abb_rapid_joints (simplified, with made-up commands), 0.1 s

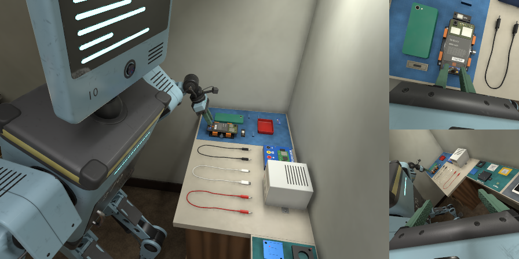R joints 30 81 26 120 -41 77 -22, 368 -300 1139, 14 85 -51, 89 -34 -31, 110. L joints -19 25 69 136 -116 93 -7, 205 549 865, 42 9 -90, 20 -98 -1, 26. Torso joints 401. Base. Camera 485 -392 1567, -28 74 -61, 94 35 0
T_ROB_R: MoveAbsJ [29.5,80.5,26.4,120.3,-40.7,77.3,-22.3], v10, fine, tool0;
T_ROB_R: g_MoveTo 110.0;
T_ROB_L: MoveAbsJ [-18.8,24.6,69.2,136.4,-115.9,92.6,-6.9], v10, fine, tool0;
T_ROB_L: g_MoveTo 25.7;
Set_torso [400.7];
Set_base [0.0,0.0,0.0];

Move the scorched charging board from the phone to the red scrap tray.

T_ROB_L: MoveAbsJ [-18.7,24.0,68.2,136.1,-116.9,91.7,-7.2], v40, fine, tool0;
T_ROB_L: g_MoveTo 15.3;
